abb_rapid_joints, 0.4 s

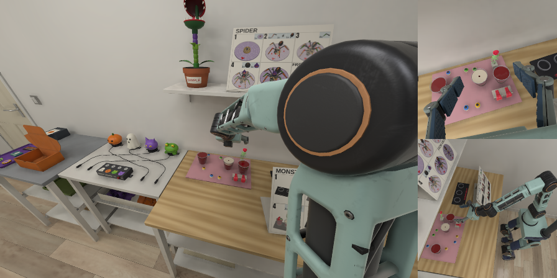R joints -18 11 1 111 -66 31 -100, 627 66 319, 73 -25 -64, -23 -97 11, 100. Torso joints 357. Base. Head 5 31. Camera 10 143 697, 85 7 -52, 9 -100 0
MoveAbsJ [-18.1,11.2,1.1,111.4,-65.8,31.4,-99.6], vmax, fine, tool0;
g_MoveTo 100.0;
Set_torso [356.9];
Set_base [0.0,0.0,0.0];
Set_head [4.9,31.1];

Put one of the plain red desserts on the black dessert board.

MoveAbsJ [-16.6,23.5,4.3,101.2,-61.6,25.5,-105.6], vmax, fine, tool0;
Set_base [0.0,-0.1,0.0];
Set_head [4.9,31.0];
